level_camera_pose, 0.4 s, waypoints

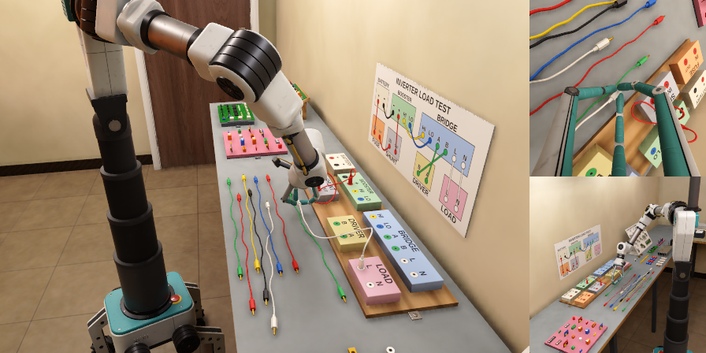R 91 663 1070, -4 86 51, 83 -25 49, 6, tips 0 -8 197, 9 0 197, -7 9 198. Base. Camera 703, -1 47 88, 100 2 0
R523666518496586551583475549006t500500500i500500500m500500500 B500500500

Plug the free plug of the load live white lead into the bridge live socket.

R515670516496586551583475549013t500516494i478492491m521483489
